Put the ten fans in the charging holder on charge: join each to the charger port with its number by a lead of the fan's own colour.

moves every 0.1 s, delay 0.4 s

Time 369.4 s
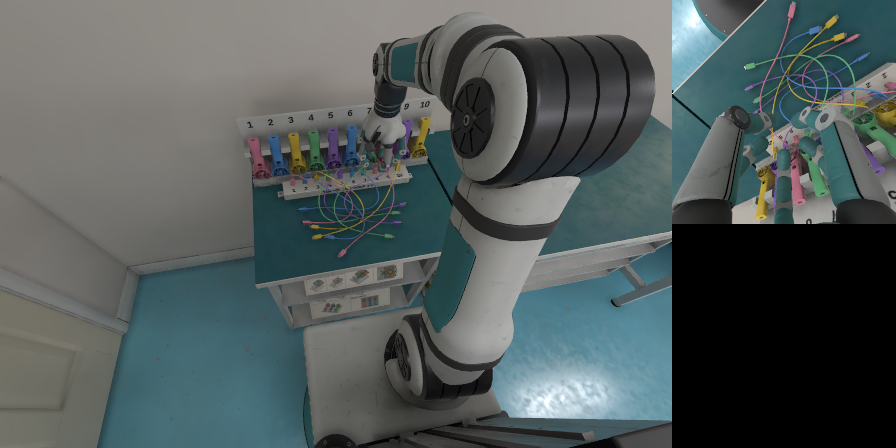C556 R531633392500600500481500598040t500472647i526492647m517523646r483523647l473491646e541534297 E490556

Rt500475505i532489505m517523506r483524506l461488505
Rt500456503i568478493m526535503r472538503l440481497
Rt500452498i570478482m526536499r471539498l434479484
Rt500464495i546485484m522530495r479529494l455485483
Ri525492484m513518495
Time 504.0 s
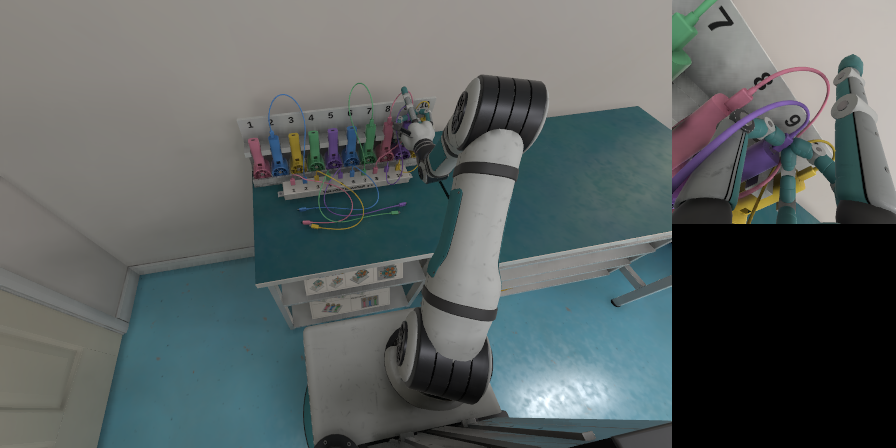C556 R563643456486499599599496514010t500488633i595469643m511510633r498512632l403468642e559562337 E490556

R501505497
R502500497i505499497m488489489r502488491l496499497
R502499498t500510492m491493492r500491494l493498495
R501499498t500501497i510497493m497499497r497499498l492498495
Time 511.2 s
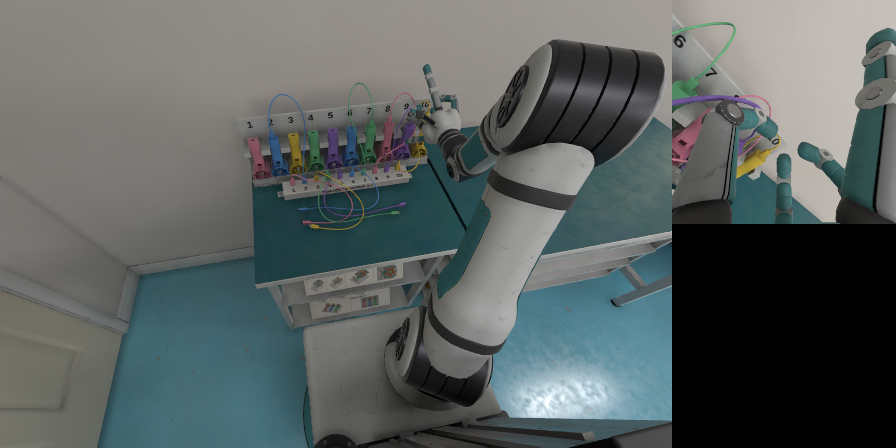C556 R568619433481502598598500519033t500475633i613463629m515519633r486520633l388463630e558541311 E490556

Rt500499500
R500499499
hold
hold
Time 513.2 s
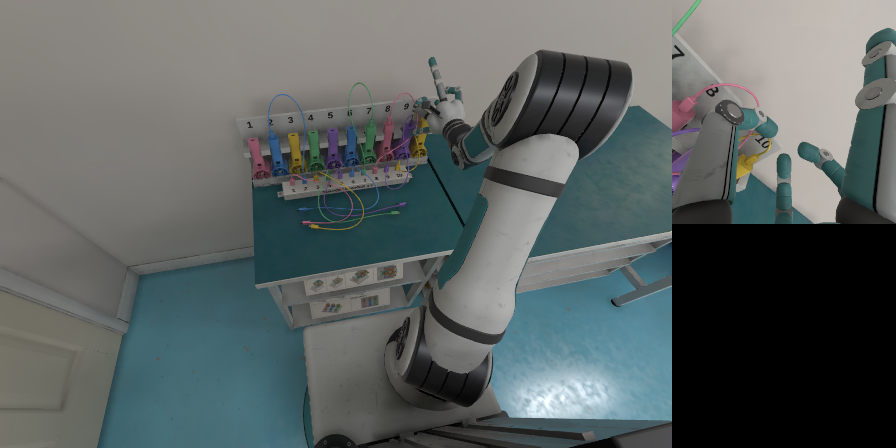C556 R574621447481502598598500519033t500475633i613463629m515519633r486520633l388463630e561547318 E490556

R499499506
R499499505
R499499504
R499498504
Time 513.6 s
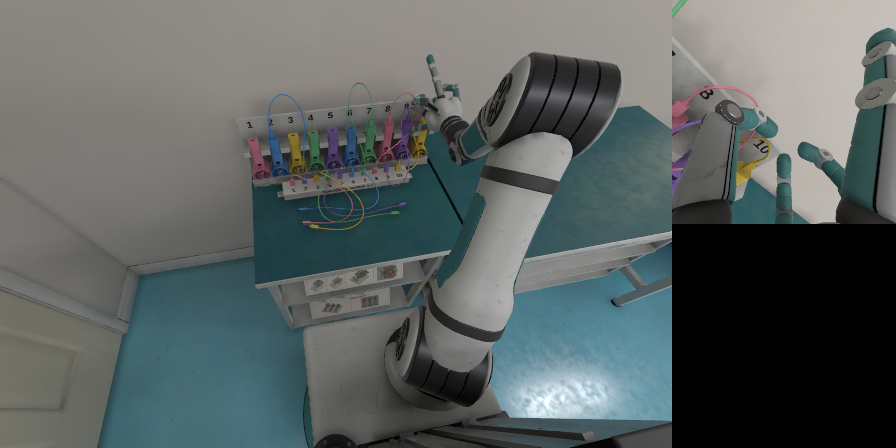C556 R573622450481502598598500519033t500475633i613463629m515519633r486520633l388463630e561548320 E490556

R499498503
R499499502
hold
hold
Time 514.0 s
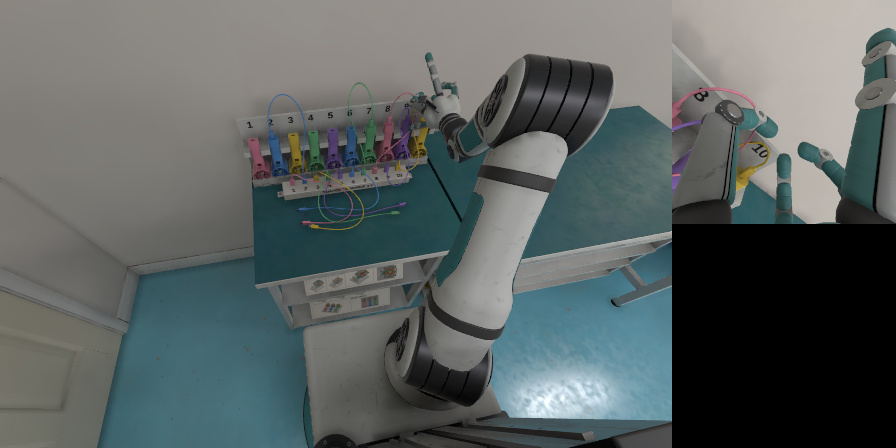C556 R573622453481502598598500519033t500475633i613463629m515519633r486520633l388463630e561549322 E490556

hold
R501499495
R502498490
R503495482
R504491475
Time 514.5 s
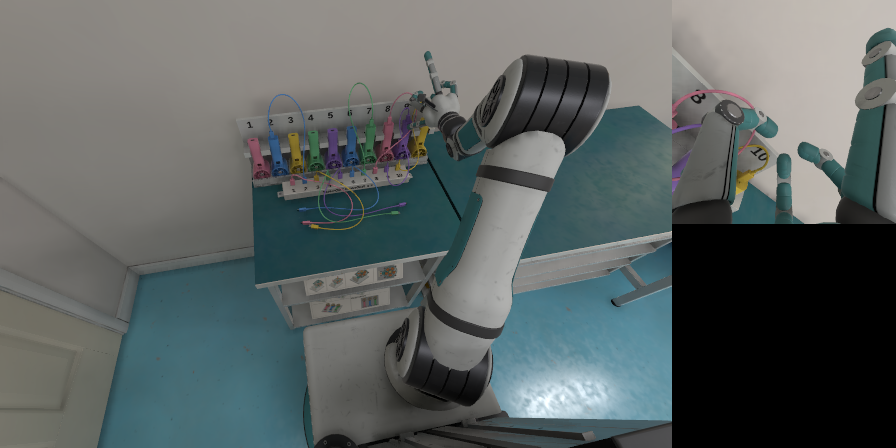C556 R573621454481502598598500519033t500475633i613463629m515519633r486520633l388463630e561550323 E490556

R505487469
R505484466
R503482469
R503483475
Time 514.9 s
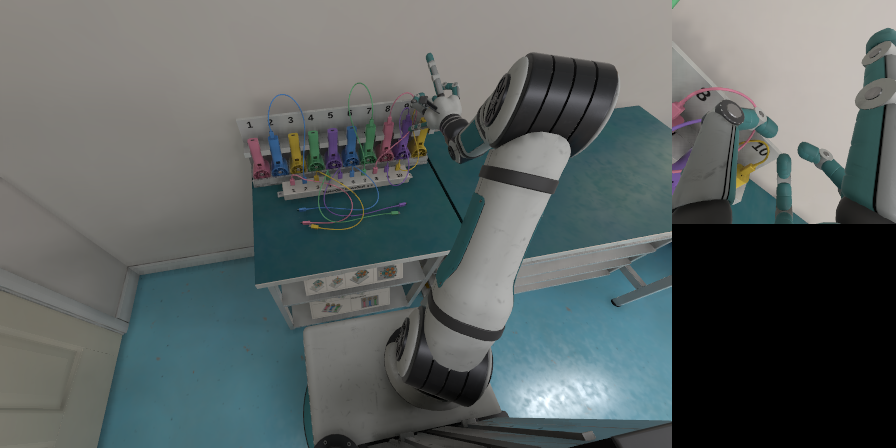C556 R573621450481502598598500519033t500475633i613463629m515519633r486520633l388463630e561548320 E490556

R501490486
hold
hold
hold
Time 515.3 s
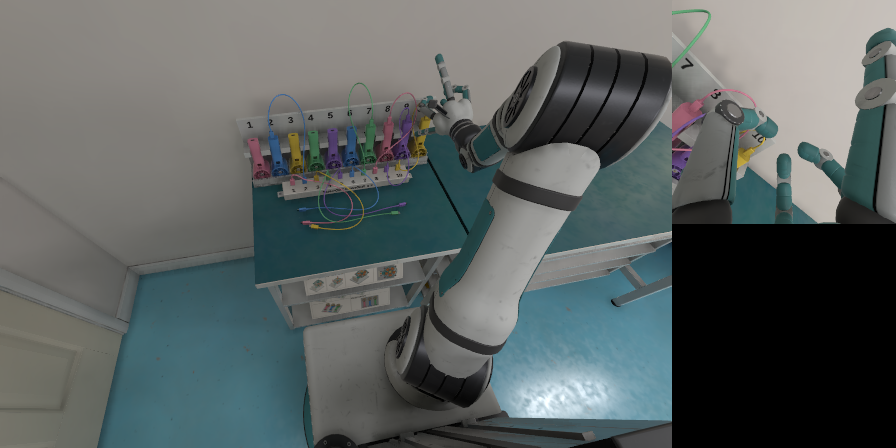C556 R575615437482502598598500518033t500475633i613463629m515519633r486520633l388463630e559541309 E490556

hold
hold
hold
hold
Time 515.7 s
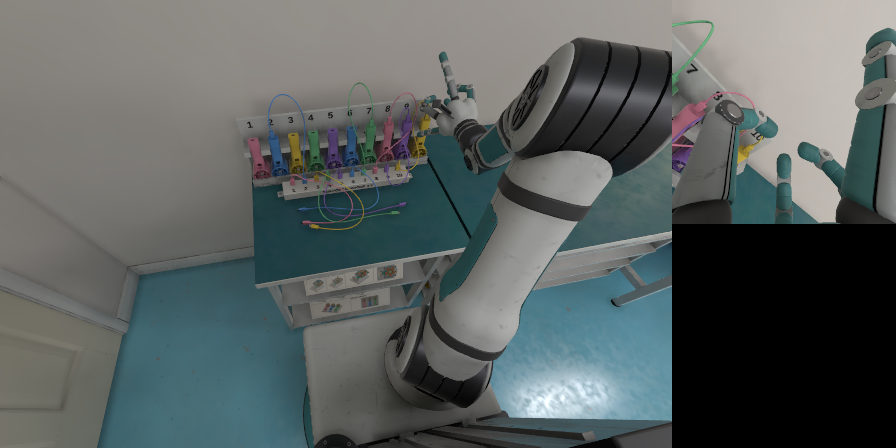C556 R576612433481502598598500519033t500475633i613463629m515519633r486520633l388463630e559539306 E490556

R500498498
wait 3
R491501494498502495500t500504500m498497500r502497500
R479505489495503490500t500505500m497496500r503496500
R467507483492503485500t500505500m497496500r503496500
R461510479489503481500t500502499i500500501m498498499r501498499
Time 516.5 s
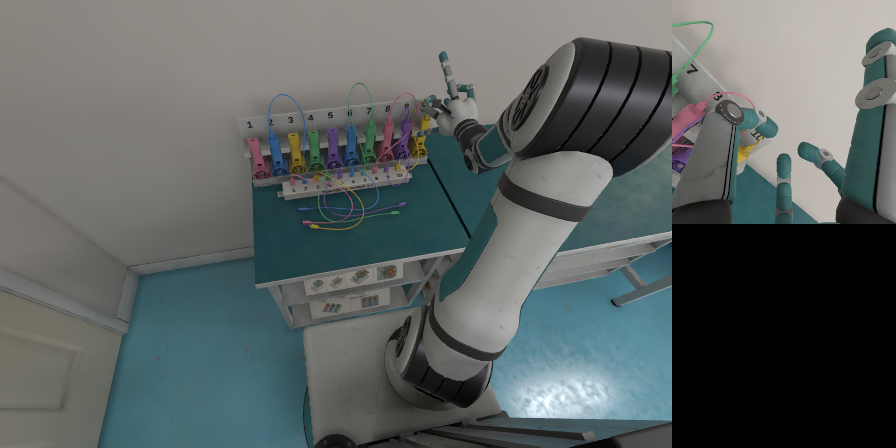C556 R576612433481502598598500519033t500475633i613463629m515519633r486520633l388463630e559539305 E490556

R458511477488501480500t500505497i496502504m496496497r503495497l502501502
R457511478488499480500t500501499i500501500m499499499r501499499l500500499
R458511479488496481500t500503499i499501501m498498499r502498499l501500501
R459511478487494482500t500499502i504499496m501501502r499501502l498499498
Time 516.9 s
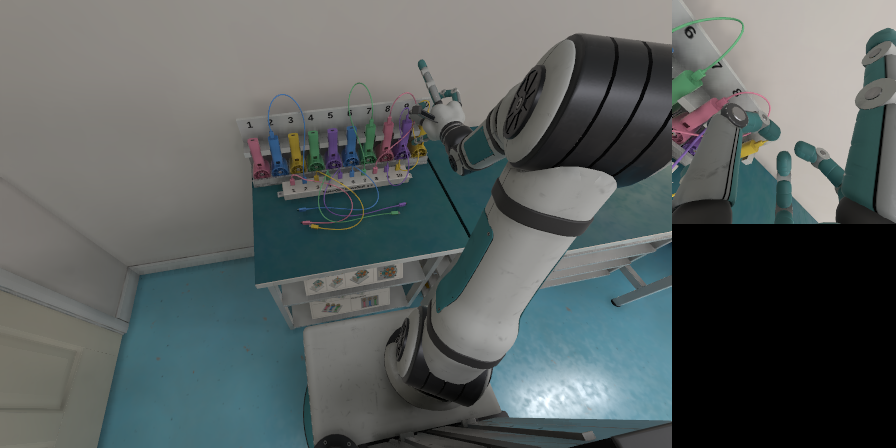C556 R565615428487514598598484515023t500480633i613463629m512516633r488516633l388463630e553535299 E490556

R459511478487492483500i504498496r499501501l496499496
R458510479487490484500t500498501m501501501r499501501l498499498
R459511480487488485500l499500499
R462511481487487487500i504499496l498499498
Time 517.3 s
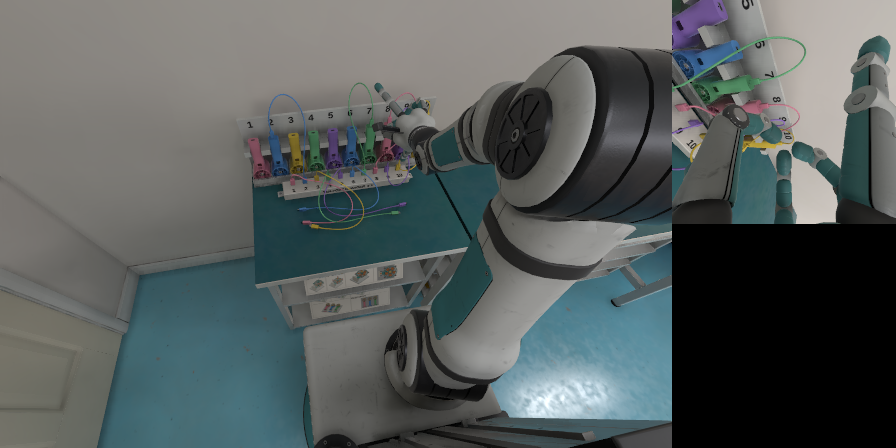C556 R547621419491534594588459523018t500483631i609465633m510514631r490514631l390464632e545531286 E490556

R473507486490491491500i503499497l498500498
R485503492495495495500
R490502495497496497500i503499497l500500499
R491502496497496498500
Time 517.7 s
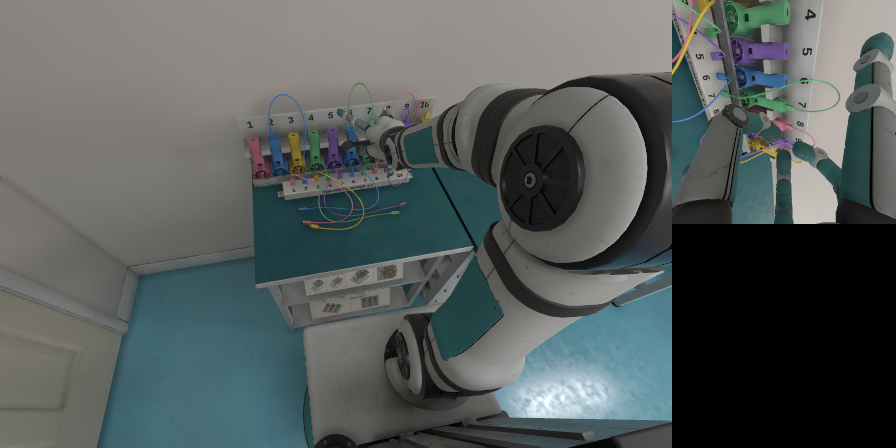C556 R528627409488554583571446545021t500481632i611464631m511515632r489515632l389464631e543530278 E490556

R491502496497497498500
R491503496497497498500l499500500
R492503495497497497500l500500501
R493502495498497497500l500500501
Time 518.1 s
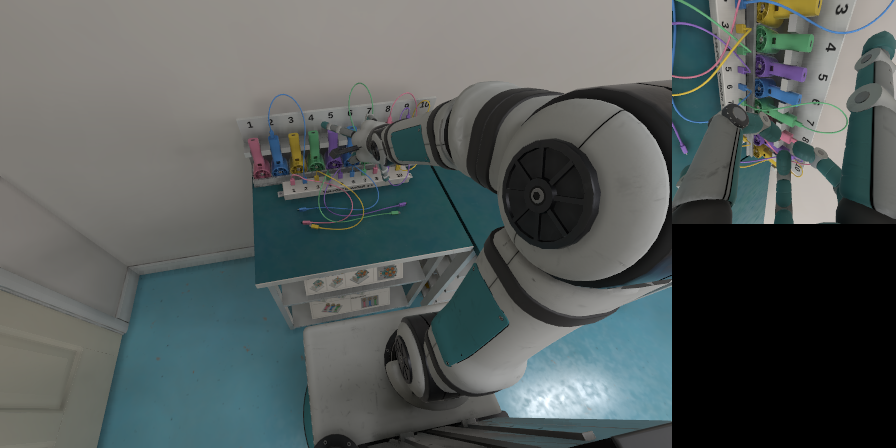C556 R521629406487562577562445555021t500481632i611464631m511515632r489515632l388464629e542530276 E490556

R493501495498497498500
R487503493496495497500
R474507487491489492500
R463510482487484488500
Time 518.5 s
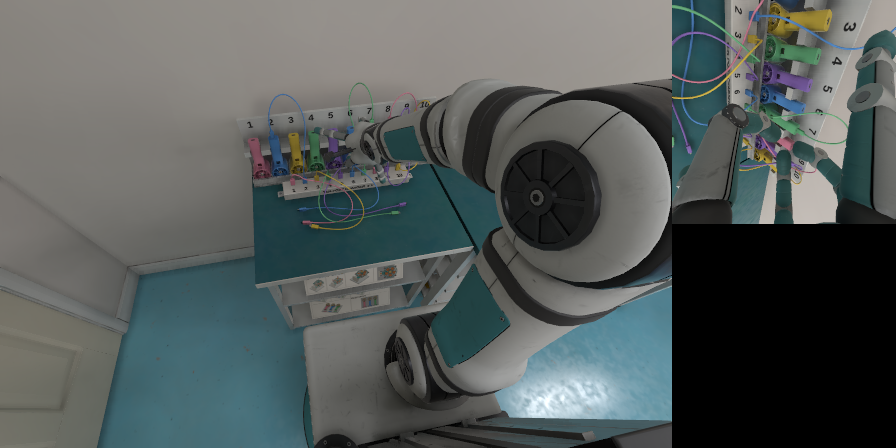C556 R517630404486566574558445560021t500481632i612464630m511515632r489515632l387463629e542530276 E490556

R458511480486482488500
R458512480486482488500
R458512480485480489500
R459512480484479491500
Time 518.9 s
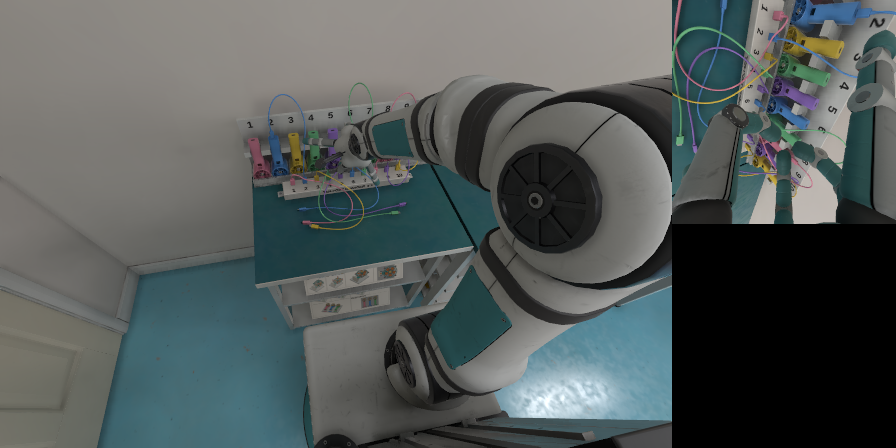C556 R509633399484574565544446572021t500481632i612464630m511515632r489515632l388464630e541530277 E490556

R459512480483479494500
R460513480482478496500
R462517481483478499500
R465523483484480501500
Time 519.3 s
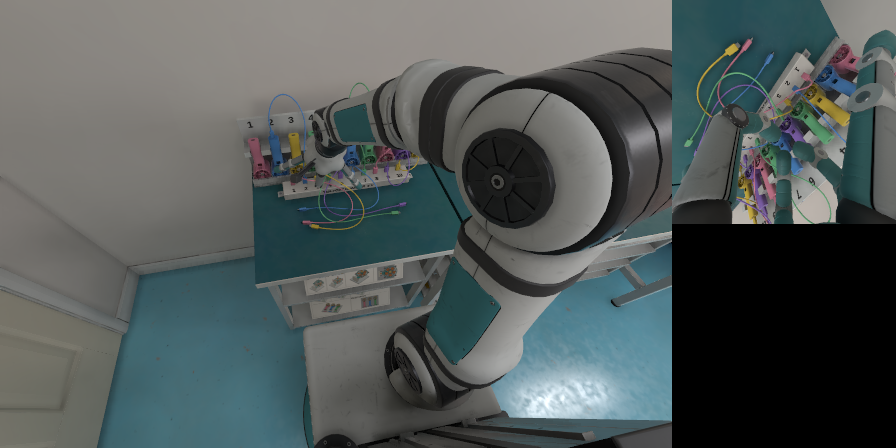C556 R490639390484589543512459590021t500481632i612464630m511515632r489515632l389464631e538531283 E490556

R472532487487484501500
R479540490492489502500
R487544493496494502500
R493546495498498501500l498499498
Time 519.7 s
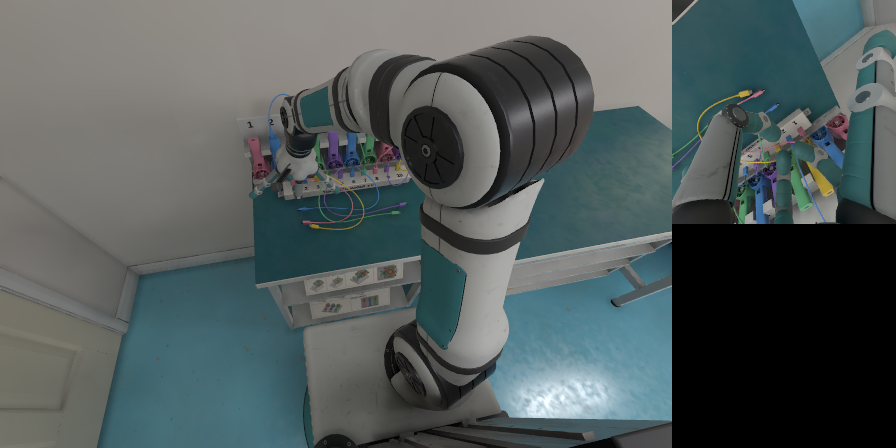C556 R472646381480597513479483596021t500481632i612464630m511515632r489515632l389464631e530534294 E490556

R496547496
R497543497
R499530498
R501517499501500500500
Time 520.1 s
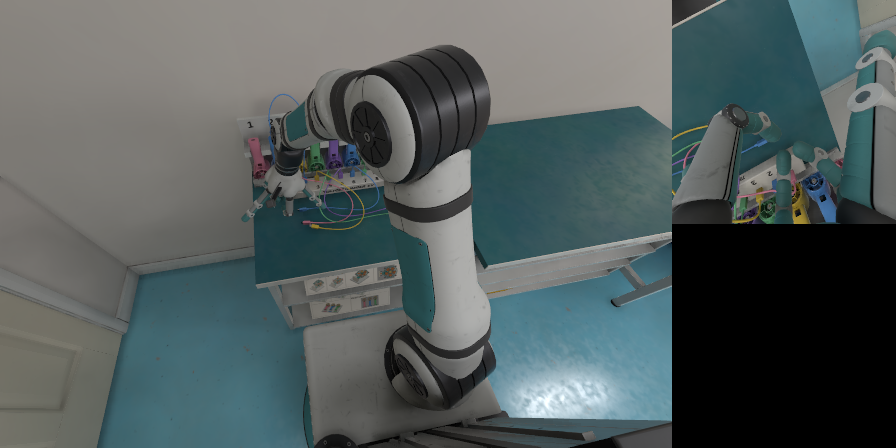C556 R463665376478597499465493594021t500481632i612464630m511515632r489515632l389464631e521541307 E490556

R501510499
R501507499
R501504500
R501501499
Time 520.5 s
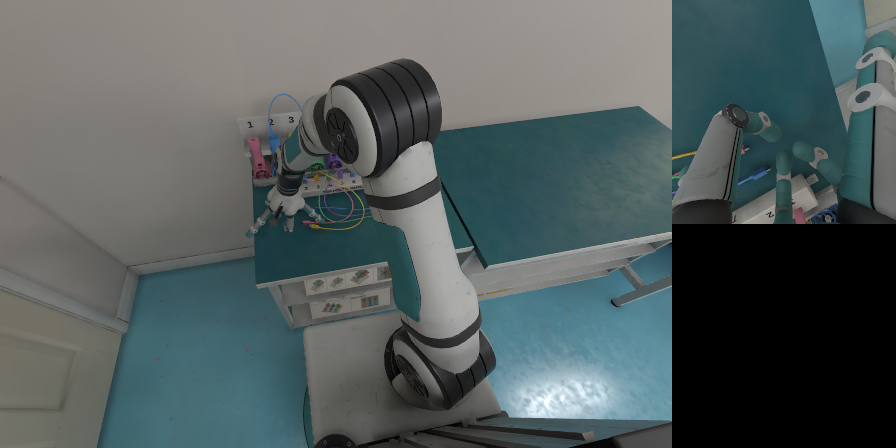C556 R462681375478597498465494594021t500481632i612464630m511515632r489515632l387463629e515548315 E490556

R499500498
R496499496
R494499494
R493499492l501500500
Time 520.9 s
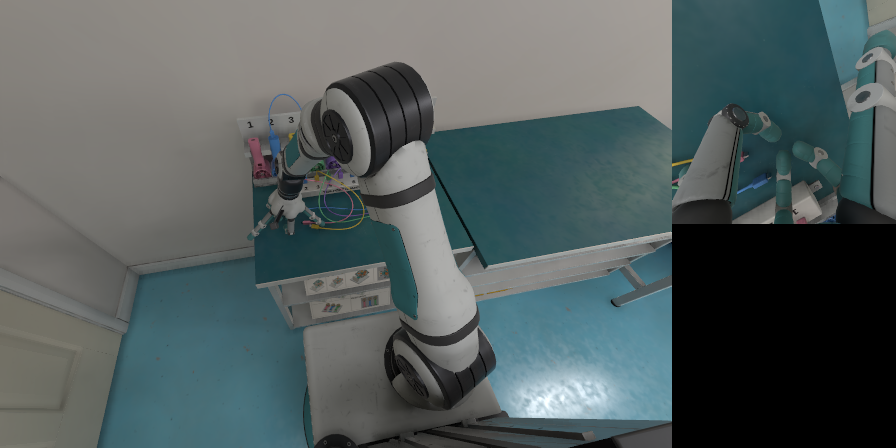C556 R462684376478598499465493594021t500481632i612464630m511515632r489515632l387463629e514549317 E490556

R494499491
R495498491
R497498492
R498499494
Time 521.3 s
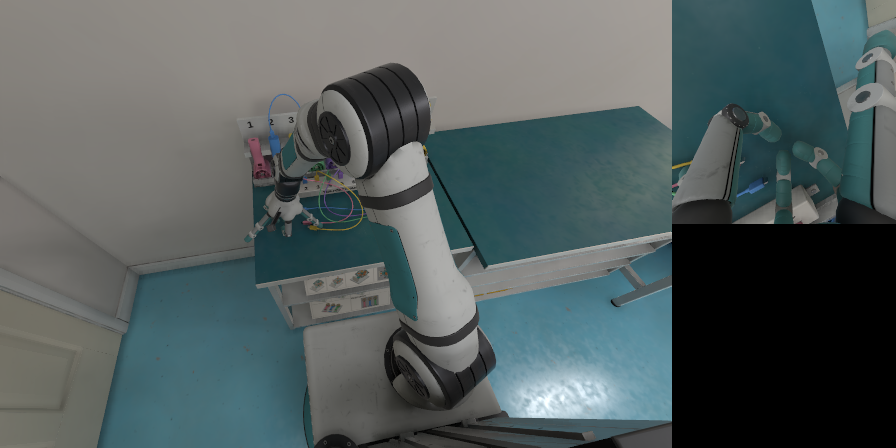C556 R460685374478598499465493594021t500481632i612464630m511515632r489515632l387463629e513549316 E490556

R500498497l500500501
R501495499
R501490500l500500501
R501487500
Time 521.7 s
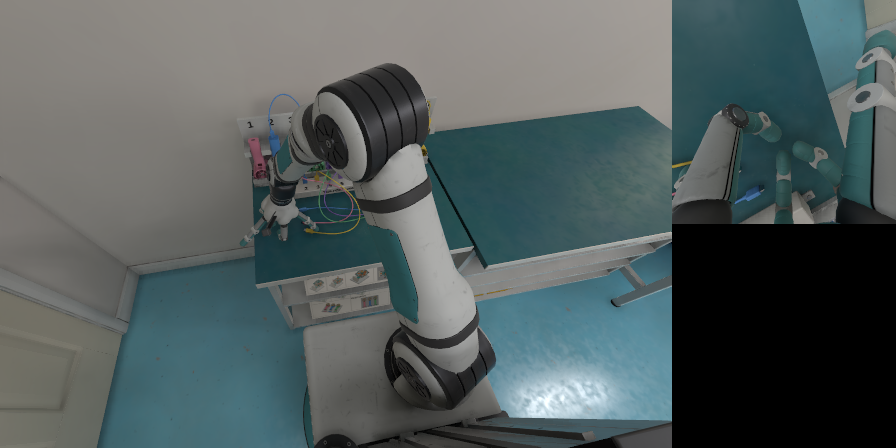C556 R457684370478598499465493594021t500481632i612464630m511515632r489515632l388463629e512549314 E490556

hold
R501497499l499500499
R501499499
hold
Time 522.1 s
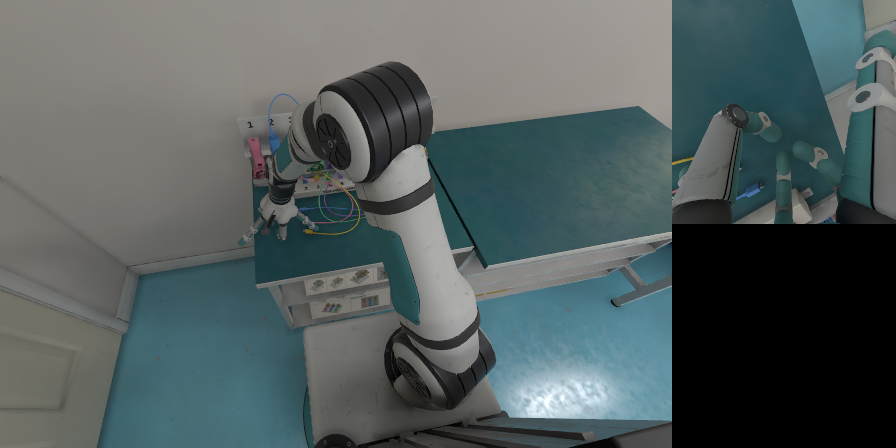C556 R457682370478598499465493594021t500481632i612464630m511515632r489515632l387463629e512548313 E490556

R502496499
R505489499500501500500
R512485499499504498500
R526488497499508495500
R537493495498511493500
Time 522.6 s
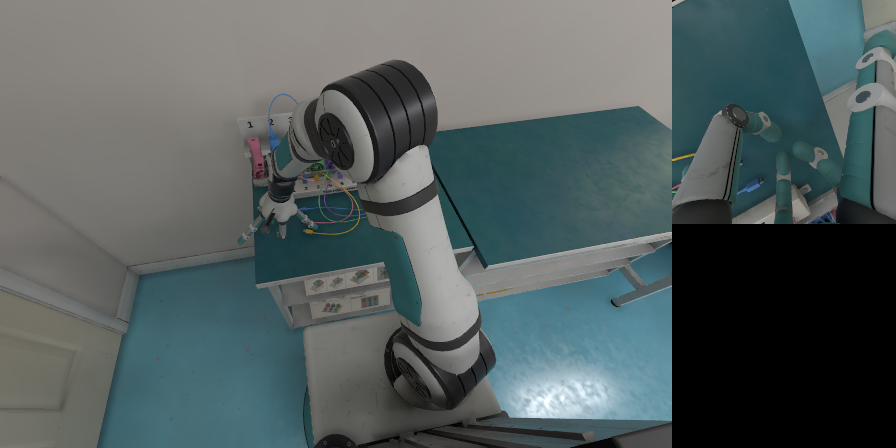C556 R457680370478598499465493594021t500481632i612464630m511515632r489515632l389464631e513547312 E490556

R541496495498513492500
R542497496499514491500
R542498495499514491500
R539498495500513492500
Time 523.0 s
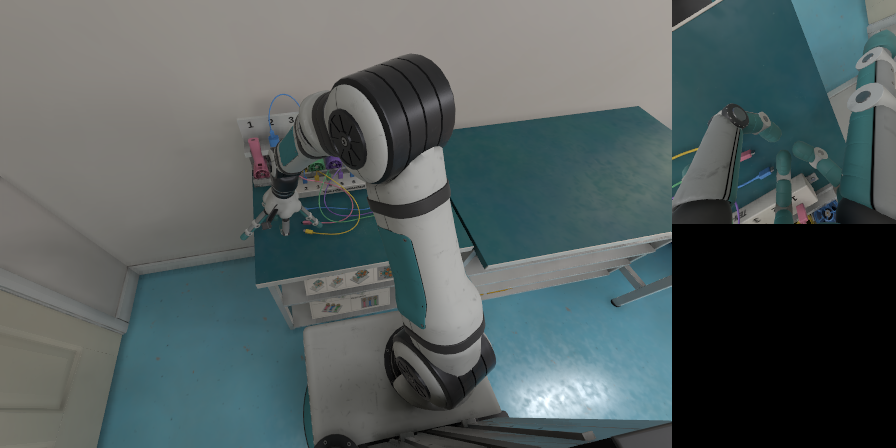C556 R463676370481598499471495596021t500481632i612464630m511515632r489515632l389464631e517544309 E490556

R530498496500510494500
R520498498500507496500
R510499499
hold
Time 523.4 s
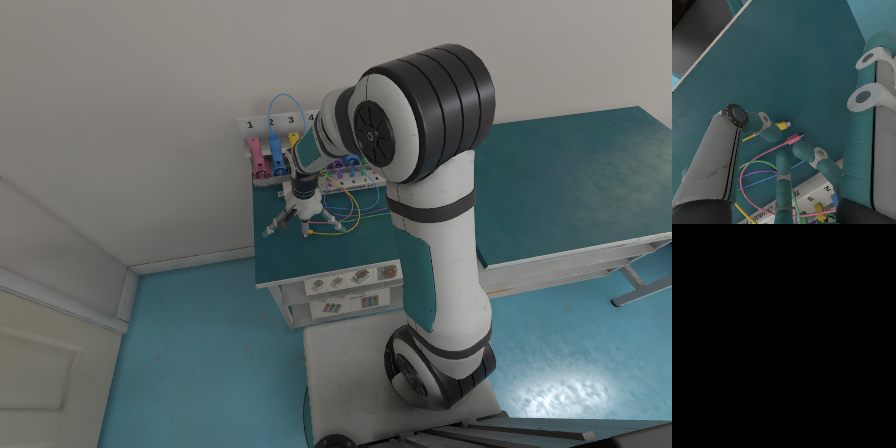C556 R481675368493600500491500600021t500481632i612464630m511515632r489515632l389464631e522540306 E490556

hold
hold
hold
R501499499
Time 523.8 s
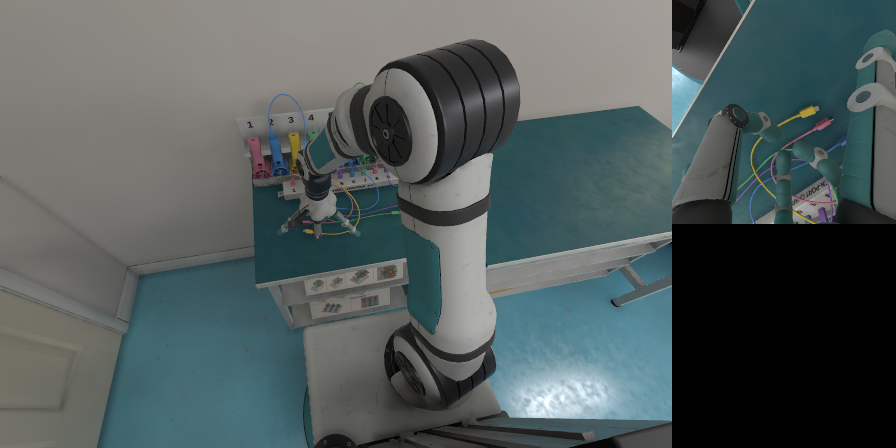C556 R491675367499600500502500600021t500481632i612464630m511515632r489515632l389464631e525539304 E490556

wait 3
R494499501500506500500
R486499502500513499500
R484500502500514499500
R486500502500512500500
R493499501500507501500
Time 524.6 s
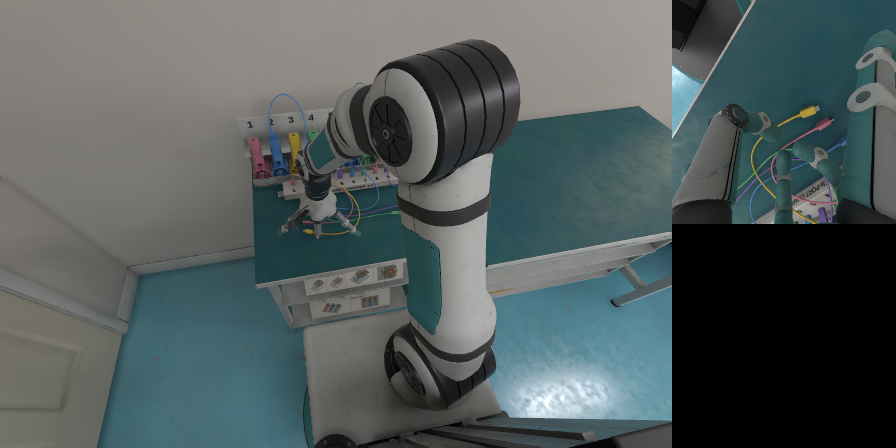C556 R491675367499600500502500600021t500481632i612464630m511515632r489515632l389464631e525539304 E490556

hold
R501499499
hold
hold
